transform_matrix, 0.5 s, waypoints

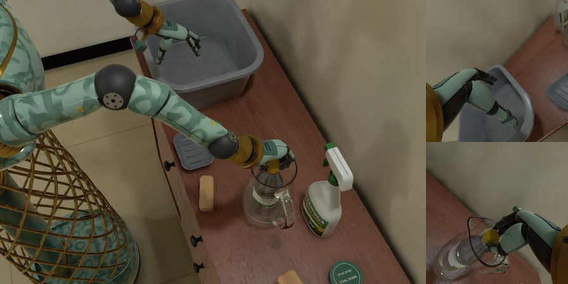R 559 -311 220, 15 1 -99, 99 -5 15, 24, tips 13 20 104, 18 58 105, 3 54 105. L 458 42 245, 0 0 -100, -100 0 0, 81, tips 13 10 103, 18 -89 104, 3 -89 105. Camera 273 -723 1042, 19 52 -83, 94 -34 0
right matrix: 0.047 0.988 0.150 0.559 0.999 -0.048 0.007 -0.311 0.014 0.150 -0.989 0.220; gripper: 0.024; thumb: 0.013 0.020 0.104; index: 0.018 0.058 0.105; middle: 0.003 0.054 0.105
left matrix: -0.001 -1.000 -0.003 0.458 -1.000 0.001 0.002 0.042 -0.002 0.003 -1.000 0.245; gripper: 0.081; thumb: 0.013 0.010 0.103; index: 0.018 -0.089 0.104; middle: 0.003 -0.089 0.105

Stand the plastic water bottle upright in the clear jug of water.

right matrix: 0.040 0.987 0.153 0.559 0.999 -0.040 -0.002 -0.310 0.004 0.153 -0.988 0.219; gripper: 0.032; thumb: 0.013 0.015 0.105; index: 0.018 0.062 0.105; middle: 0.003 0.059 0.105
left matrix: 0.000 -1.000 -0.001 0.458 -1.000 0.000 0.001 0.042 -0.001 0.001 -1.000 0.245
